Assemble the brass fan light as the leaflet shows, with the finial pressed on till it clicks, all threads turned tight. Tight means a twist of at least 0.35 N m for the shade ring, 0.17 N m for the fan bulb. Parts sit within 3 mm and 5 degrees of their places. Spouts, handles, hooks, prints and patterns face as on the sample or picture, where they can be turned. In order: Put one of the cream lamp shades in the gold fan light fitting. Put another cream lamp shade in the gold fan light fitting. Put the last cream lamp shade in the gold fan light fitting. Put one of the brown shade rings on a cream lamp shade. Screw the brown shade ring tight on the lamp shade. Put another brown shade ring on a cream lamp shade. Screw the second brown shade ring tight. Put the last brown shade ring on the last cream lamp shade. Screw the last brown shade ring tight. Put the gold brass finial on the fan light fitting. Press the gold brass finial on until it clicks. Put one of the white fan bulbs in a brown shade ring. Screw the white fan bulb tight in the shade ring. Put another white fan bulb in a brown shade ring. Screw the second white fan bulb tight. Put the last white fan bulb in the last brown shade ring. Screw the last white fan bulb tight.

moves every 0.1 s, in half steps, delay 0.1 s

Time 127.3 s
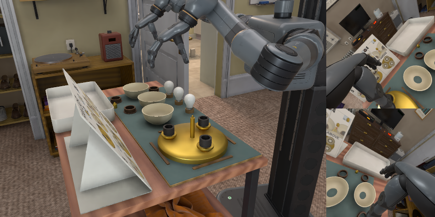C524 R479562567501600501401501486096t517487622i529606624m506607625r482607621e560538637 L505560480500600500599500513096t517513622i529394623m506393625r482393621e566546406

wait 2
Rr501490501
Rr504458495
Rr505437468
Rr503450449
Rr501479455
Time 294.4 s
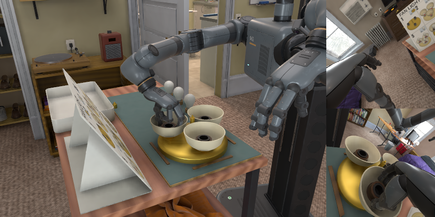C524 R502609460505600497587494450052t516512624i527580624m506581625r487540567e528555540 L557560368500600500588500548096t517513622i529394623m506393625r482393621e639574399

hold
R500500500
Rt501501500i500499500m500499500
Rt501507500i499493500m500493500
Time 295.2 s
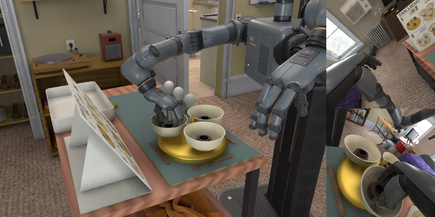C524 R502610460504600497584495447046t517516624i526578625m506578625r487540566e527556542 L557559368500600500588500548096t517513622i529394623m506393625r482393621e639574399

R498500500500542500500t501518497i499491499m500491498r500500497e476500573
R500500502500566502500t501520497i499488499m500489498r500500497
R500500502500588500500t501519496i499488498r500500497e473478609
R500500502498592500500r500500497
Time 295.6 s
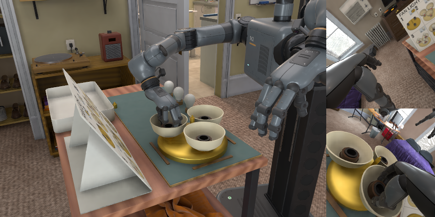C524 R502610460502600496552496415043t517517624i526577625m506577625r487540562e522554560 L557560368500600500588500548096t517513622i529394623m506393625r482393621e639574399

R500500500498584500500r500500497e493434566
R500500500498576500500
R498500502500568500500t502520496r500501497
R500500502500562500500
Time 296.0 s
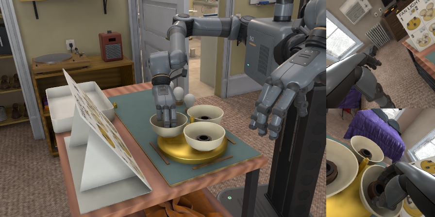C524 R502610460500600495497495400043t516517623i526577624m506577625r487541559e521539570 L557560368500600500588500548096t517513622i529394623m506393625r482393621e639574399

R500500502500560500500e502488513
R500502502500570500500r500501499e492554521
R500500502498588500500
R500500502498600500500
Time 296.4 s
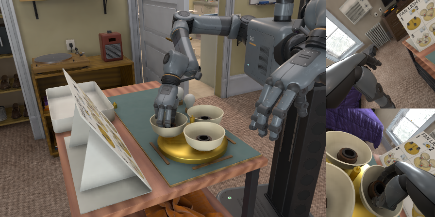C524 R503610460498600496448495415043t517517623i526577624m506577625r487542557e521544571 L557560368500600500588500548096t517513622i529394623m506393625r482393621e639574399

R498500502500602500500
R498500502502604500500
R498500502502604500500
R498500502502602500500e521508404
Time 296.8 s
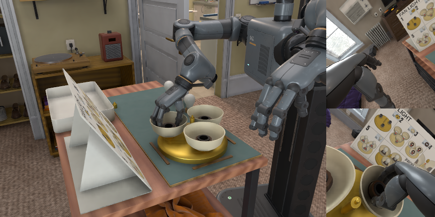C524 R502610459495600498404495474043t517517623i526577624m506577625r487542557e522550558 L557560368500600500588500548096t517513622i529394623m506393625r482393621e639574399

R498500502500602500500e527498401
R498500502500602500500e538492401
R500500502502600498500e551474398 Le498500500
R500500502502586498500e552468412
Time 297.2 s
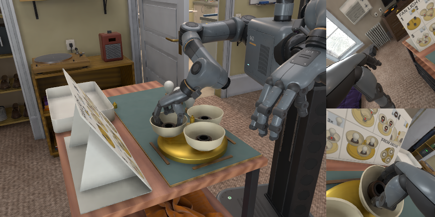C524 R502610459496600502412495547043t517516623i526576624m506576624r487542557e530547536 L557560368500600500588500548096t517513622i529394623m506393625r482393621e639574399

R500500502502562500500e543480435
R500500502500536500500e527490465
hold
hold
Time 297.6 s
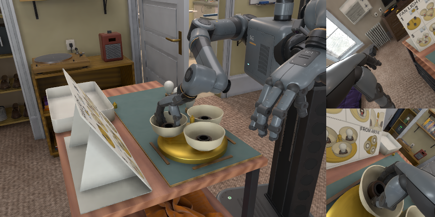C524 R502610459496600504431495572043t517516623i526576624m506576625r487542557e537544527 L557560368500600500588500548096t517513622i529394623m506393625r482393621e639575399

hold
Rt501520497i499490499m500491498r500501500
Rt500509499i500495500m500496499
R500498502t500500499i500501500m500500501r500499500
R500498502500496500500t500499500m500501500r500499500
R500496502500494500500t500499500i500502500m500502500
R500488502500488500500t500499500i500502500m500503499
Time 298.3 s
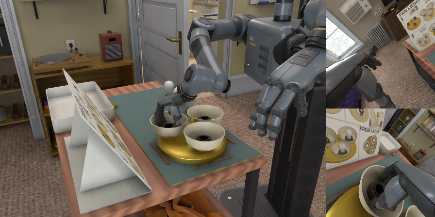C524 R502610460496600504429494571048t518513623i526578625m506577625r487542557e536544527 L557560368500600500588500548096t517513622i529394623m506393625r482393621e639574399

R500482500498480500500t500499500i500503500m500503500
R502480500498458500500t500499500i500502500
R502482502500434500500m500502500r500499502e468460559
R500490502500412502500m500501500r500499505e465454577
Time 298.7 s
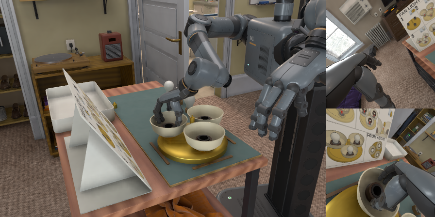C524 R502606460495600503412495547052t517512623i527580625m506580625r487542557e532538535 L557560368500600500588500548096t517513622i529394623m506393625r482393621e639575399

R500496502500398502500t499500500r500499507
R502500502500392500500
R502502502500392498500i500501500r500500505e472486602
R502500502498392500500
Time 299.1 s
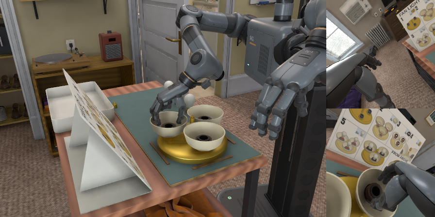C524 R502606460495600499404495472052t517512623i527580625m506581625r487541564e525533555 L557560368500600500588500548096t517513622i529394623m506393625r482393621e639575399

R500500502498392500500e485500587
R500500502500398500500
R500502502500404500500e504474531
R498502500498416498500
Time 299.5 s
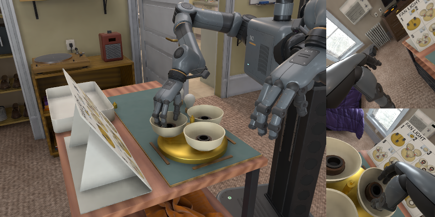C524 R503606460497600497450496414052t517512623i527581625m506581625r487541566e523530569 L557559369500600500588500548096t517513622i529394623m506393625r482393621e639574399

R494496497498434500500
R494496497498444500500
R498498500500446500500e487548506
R500500500500440500500e478600510
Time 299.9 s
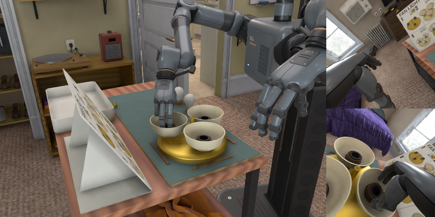C524 R502606460499600495493495400052t517512623i527581625m506581625r487541566e523531569 L557560368500600500588500548096t517513622i529394623m506393625r482393621e639574399

R498500502500430500500e482628499
R495500503500424500500e494614470 Le502498500
R498502502502412502500
R500502498502400502500
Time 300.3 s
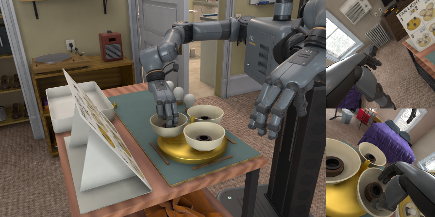C524 R502606460502600496547495412052t517512623i527581625m506581625r487541566e521553563 L556560369500600500588500548096t517513622i529394623m506393625r482393621e639574399

R501504496500408500500e531506384
R500512498500428500500
R500516500502458502500
R502522500502482502500
